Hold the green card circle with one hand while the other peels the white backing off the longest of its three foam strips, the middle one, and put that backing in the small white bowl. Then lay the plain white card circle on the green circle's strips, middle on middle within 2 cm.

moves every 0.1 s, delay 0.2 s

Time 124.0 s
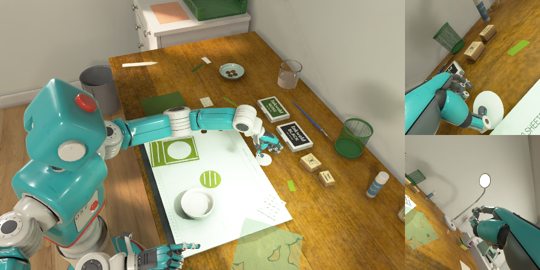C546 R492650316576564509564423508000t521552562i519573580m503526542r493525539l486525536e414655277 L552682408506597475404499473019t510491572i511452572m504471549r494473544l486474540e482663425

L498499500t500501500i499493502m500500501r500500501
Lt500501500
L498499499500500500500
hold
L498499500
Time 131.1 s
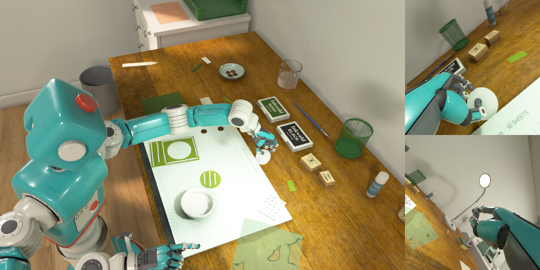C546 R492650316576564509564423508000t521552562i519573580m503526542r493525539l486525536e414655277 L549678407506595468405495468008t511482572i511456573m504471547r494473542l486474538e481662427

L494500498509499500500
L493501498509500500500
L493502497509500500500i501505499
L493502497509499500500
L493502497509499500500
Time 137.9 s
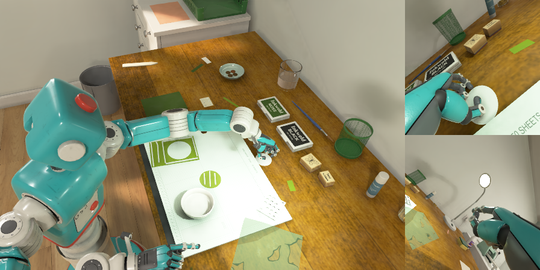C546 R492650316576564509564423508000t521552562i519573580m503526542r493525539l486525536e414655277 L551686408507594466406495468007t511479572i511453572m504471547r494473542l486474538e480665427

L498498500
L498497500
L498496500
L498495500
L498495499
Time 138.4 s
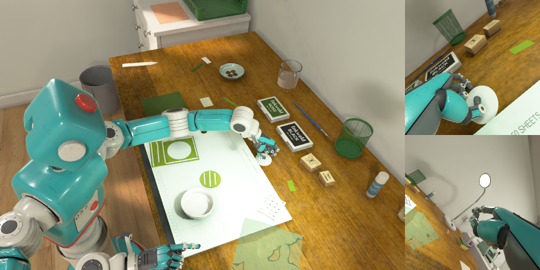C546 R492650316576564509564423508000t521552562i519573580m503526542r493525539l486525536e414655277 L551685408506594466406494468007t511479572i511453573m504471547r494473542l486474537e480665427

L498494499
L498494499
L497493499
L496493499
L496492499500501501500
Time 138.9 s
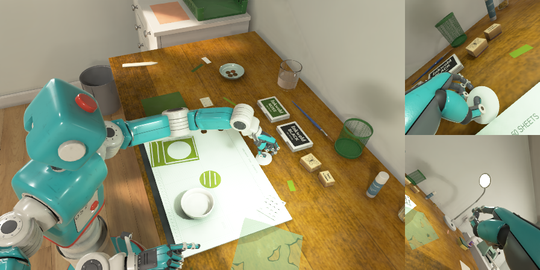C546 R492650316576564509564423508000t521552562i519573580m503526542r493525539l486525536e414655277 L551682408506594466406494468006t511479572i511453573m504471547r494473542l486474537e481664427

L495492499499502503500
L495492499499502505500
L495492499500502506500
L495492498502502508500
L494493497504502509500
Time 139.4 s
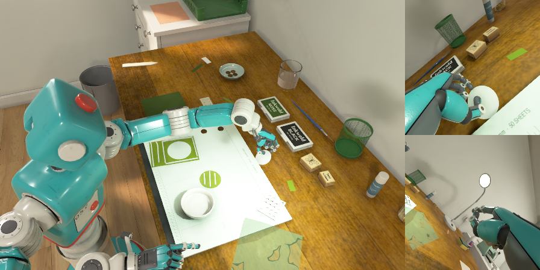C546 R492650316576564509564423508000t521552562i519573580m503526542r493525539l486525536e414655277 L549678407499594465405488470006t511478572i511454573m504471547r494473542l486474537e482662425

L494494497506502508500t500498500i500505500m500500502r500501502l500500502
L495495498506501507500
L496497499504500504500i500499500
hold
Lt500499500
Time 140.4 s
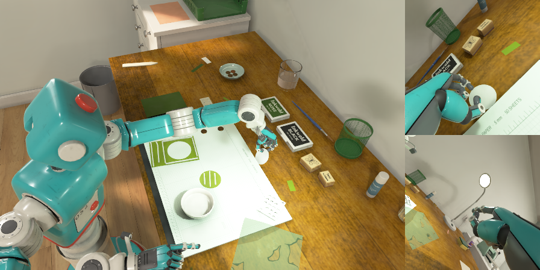C546 R492650316576564509564423508000t521552562i519573580m503526542r493525539l486525536e414655277 L547676407486595473407478471005t511478572i511455572m504471549r493474543l486474539e485657420

Lr500499499
hold
Ll501500499
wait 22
L496498499500501501500
L495497499499501503500
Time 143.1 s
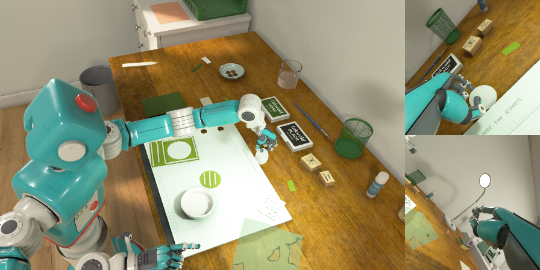C546 R492650316576564509564423508000t521552562i519573580m503526542r493525539l486525536e414655277 L547676406486595473407478471005t511479572i511456572m504471547r493473542l486474538e485657420

L495497499499501503500
L496497498499501503500
L495498498499501503500t500499500
L495498499498501503500
L495498499498501503500
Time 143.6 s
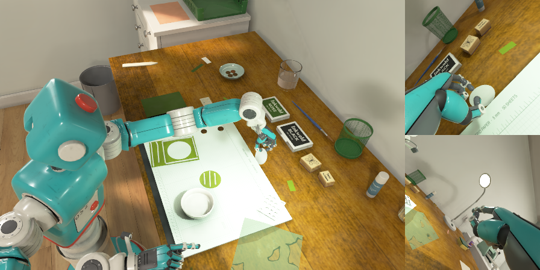C546 R492650316576564509564423508000t521552562i519573580m503526542r493525539l486525536e414655277 L546675406480594472408473473005t511478572i511456572m504471547r493473542l486474538e486656419

L494498498499500503500t500497500i501504500m500500502r500500502l500500502
L493498498500500503500
L494499498499501502500i501504500
L495500499t500498500i500504500
L496501499i500504500
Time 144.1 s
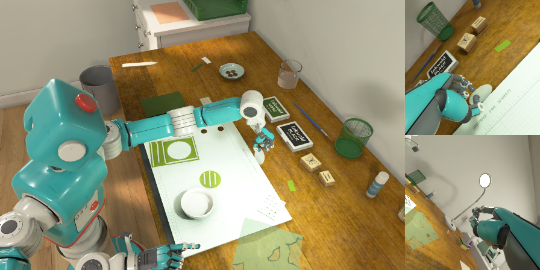C546 R492650316576564509564423508000t521552562i519573580m503526542r493525539l486525536e414655277 L544674405475592470409467475000t512475572i512460573m504471549r493473544l486474539e486655418

Lt500498500i500504500
Lt500497500i501504500
Li501504500
Lt500497500i500503500
Lt500500499i500501499m500500499r500500499l500500499
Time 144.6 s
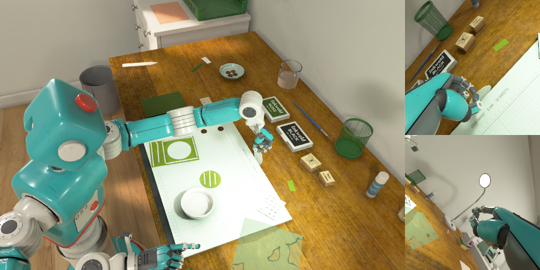C546 R492650316576564509564423508000t521552562i519573580m503526542r493525539l486525536e414655277 L543675405475592470409467475000t512473572i513465573m504471549r493473544l486474540e486656419

L497501500
L497502500
L497503500501499499500m500500499r500500499l500500499
L498504500
L498504499501499497500
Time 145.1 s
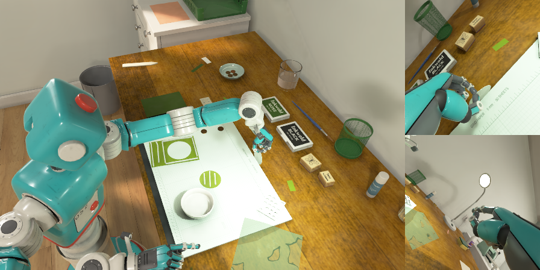C546 R492650316576564509564423508000t521552562i519573580m503526542r493525539l486525536e414655277 L543675405475592470409468475000t512474572i513465572m504471548r493473543l486474539e486657419

L497503499501499496500
L497503500501499496500
L497503500501499496500
L497501499501500497500
hold
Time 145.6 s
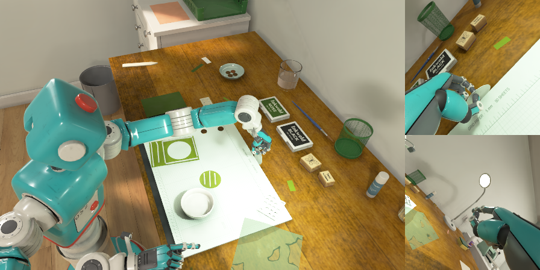C546 R492650316576564509564423508000t521552562i519573580m503526542r493525539l486525536e414655277 L543678405481594472408474472000t512474572i513465572m504471547r493473542l486474538e484660422

hold
L499495500
L498491500t501497499m500500499r500500499
L498488500i500501499l500499499
L498488500i500502499m500500498
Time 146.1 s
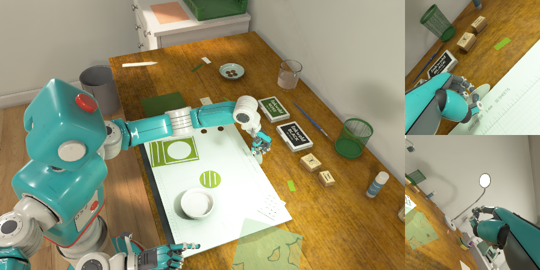C546 R492650316576564509564423508000t521552562i519573580m503526542r493525539l486525536e414655277 L543676405482594472407475473000t512474572i513465572m504471547r493473542l486474538e484659422

L498488499t500498499r500500499
L498489499l501500499
hold
L498497500
hold
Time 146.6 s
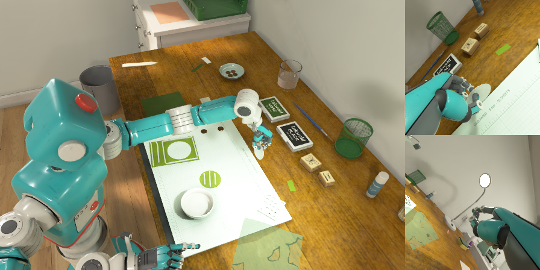C546 R492650316576564509564423508000t521552562i519573580m503526542r493525539l486525536e414655277 L543671405482594472407475473000t512473572i512466572m504471545r493473541l486473537e485656421

hold
L490497496498493503500
L482495493497486507500
L478494491496484509500
L478494491495484509500e500498502
L478494491495484509500e498497504
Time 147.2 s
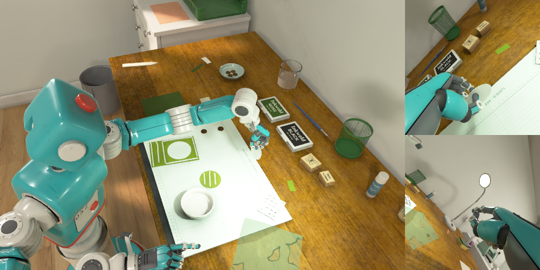C546 R492650316576564509564423508000t521552562i519573580m503526542r493525539l486525536e414655277 L538669403480592467413468462000t512473572i512466572m504471545r493473540l486473536e484657422

L478493491495484509500e499493504
L478493491495484509500e499492504
L478495491495484509500e497493506
L477500491495484509500e497494507
L475504490496484509500e495499508
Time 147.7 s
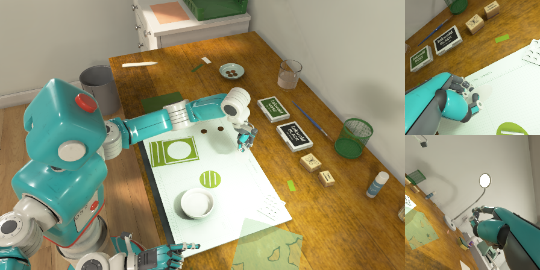C546 R492650316576564509564423508000t521552562i519573580m503526542r493525539l486525536e414655277 L528666398478585452434451443000t512473571i512466572m504471545r493473540l486473536e482654426

L474507489496484509500e494500509
L474510489495484509500e493498511
L474511489495484509500e492499511
L475511490495484509500e494500508
L477511491496486509500e494500508
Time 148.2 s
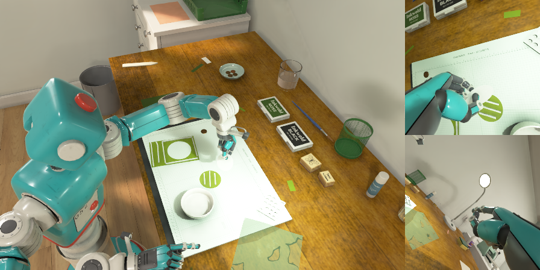C546 R492650316576564509564423508000t521552562i519573580m503526542r493525539l486525536e414655277 L515670392480577439462437432000t512473571i512466572m504471545r493473540l486473536e478653433

L480510492496488507500e496504504
L488509495498493504500e498503503
L495508498e499502501
L498507499
L499507500
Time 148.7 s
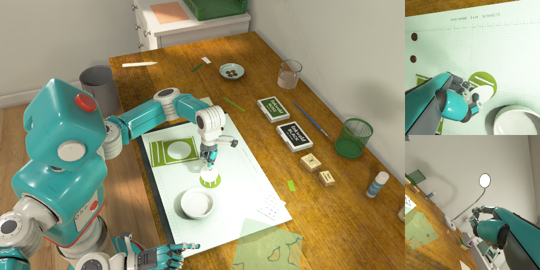C546 R492650316576564509564423508000t521552562i519573580m503526542r493525539l486525536e415655277 L506675388485571431484430431000t512473571i512466572m504471545r493473540l486473536e475654436

L499506501
L499505502
L499504502
L499503502
hold
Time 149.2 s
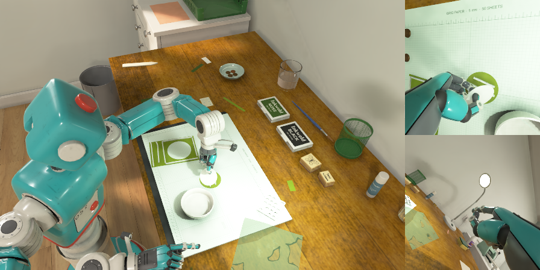C546 R492650316576564509564423508000t521552562i519573580m503526542r493525539l486525536e415655277 L506679388484571431484430431000t512473571i512466572m504471545r493473540l486473536e474655437

L499500501
hold
hold
hold
hold
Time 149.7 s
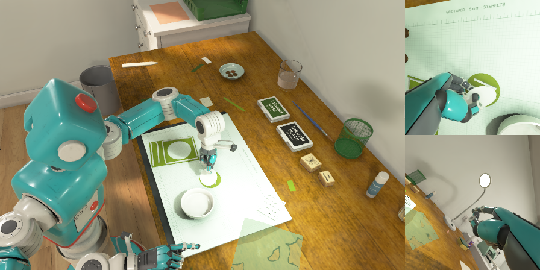C546 R492650316576564509564423508000t521552562i519573580m503526542r493525539l486525536e415655277 L506679388484571432484430431000t512473572i512466572m504471545r493473540l486473536e474655437

L500500500
hold
hold
L499499500
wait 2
Lt500498499
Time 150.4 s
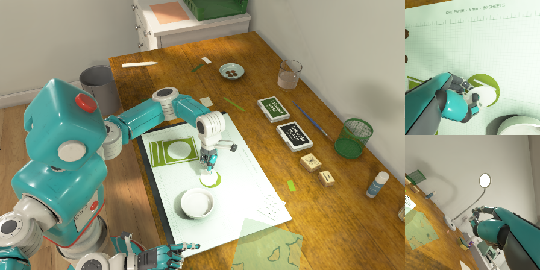C546 R492650316576564509564423508000t521552562i519573580m503526542r493525539l486525536e415655277 L506680389484571432484430431000t511474571i512466573m504471545r493473540l486473536e474655437

Lt500499500i500501500
Lt500501500i500499500
Lt500504500i500496500
Lt500506501i499493500
Lt500507500i499492500m500500502r500500501l500500501
Lm500500503l500501502
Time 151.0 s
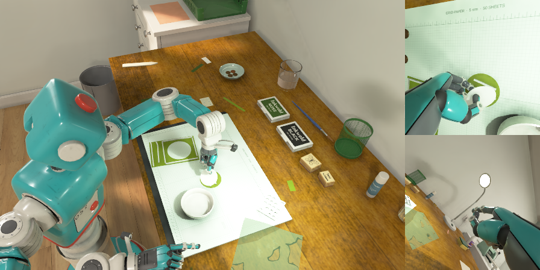C546 R492650316576564509564423508000t521552562i519573580m503526542r493525539l486525536e415655277 L506679389484571432484430431000t511477572i512462573m504471545r493473540l486473536e474655437

hold
Lt500501500m500500502r500500501
Lr500500501l500500501
Lr500500501
L499500502r500500501
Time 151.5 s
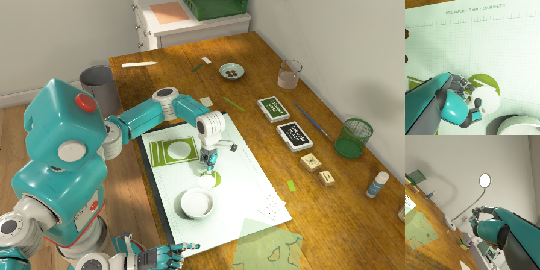C546 R492650316576564509564423508000t521552562i519573580m503526542r493525539l486525536e415655277 L506679389484571432484430431008t511482572i511456573m504471549r494473542l486474538e474655437

L499501504r500500501
L500501507
L501498509
L501491510
L501484510
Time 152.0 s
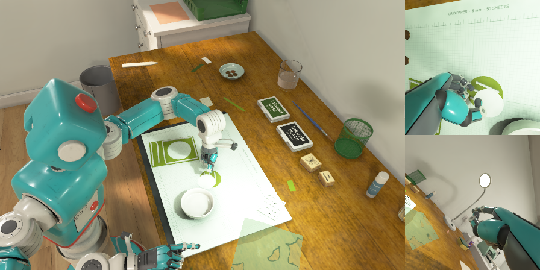C546 R492650316576564509564423508000t521552562i519573580m503526542r493525539l486525536e415655277 L507680391484571432484430431008t511482572i511456573m504471549r494473543l486474539e473655438

L501481508503501498500
L500481506508503496500
L500480504511505494500
Re501500500 L500480502513507493500e507486491
Re501500500 L499481501514507493500e504477493
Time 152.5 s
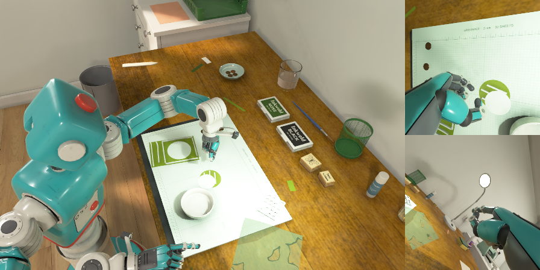C546 R492650316576564509564423508000t521552562i519573580m503526542r493525539l486525536e415655277 L508671396486578439478438425008t511482572i511456573m504471549r494473543l486474539e474653437

L499481502514507493500e500472494
L499481502514507493500e499474494
L499481502514506492500e498474493
L499481502514506492500e497474492
L499482502512506493500e497479493
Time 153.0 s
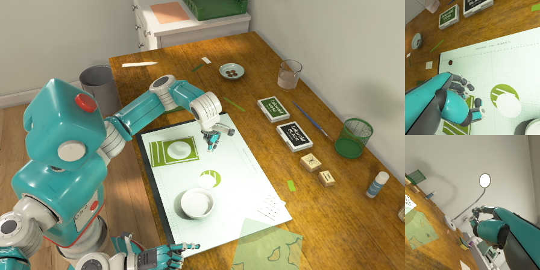C546 R492650316576564509564423508000t521552562i519573580m503526542r493525539l486525536e414655277 L508661397490593463461463416008t511482572i511456573m504471549r494473543l486474539e474639434

L499489502507504496500e498487495
L499496501503501499500e500495497
hold
hold
hold
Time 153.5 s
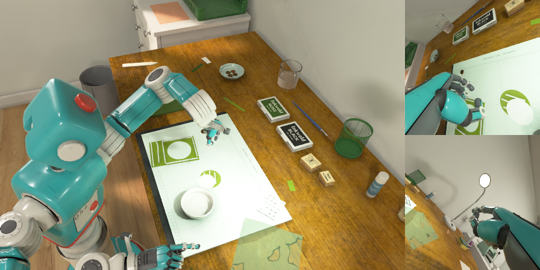C546 R492650316576564509564423508000t521552562i519573580m503526542r493525539l486525536e414655277 L509657398495597475454476414008t511482572i511456573m504471549r494473543l486474539e473634432

L498500500
hold
hold
hold
hold
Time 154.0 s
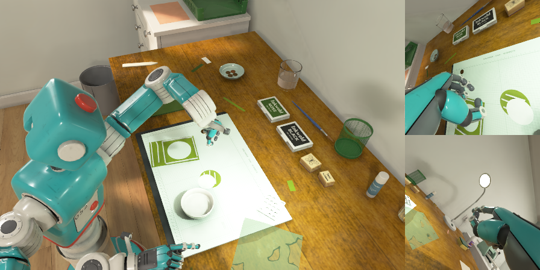C546 R492650316576564509564423508000t521552562i519573580m503526542r493525539l486525536e414655277 L508657398495597475455475414008t511482572i511456573m504471549r494473543l486474539e473634433

hold
hold
hold
hold
hold
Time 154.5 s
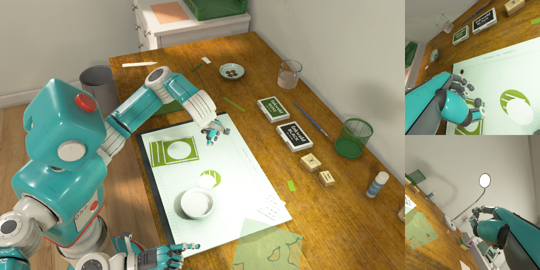C546 R492650316576564509564423508000t521552562i519573580m503526542r493525539l486525536e414655277 L508657398494597475455475414008t511482572i511456573m504471549r494473543l486474539e473634433

done
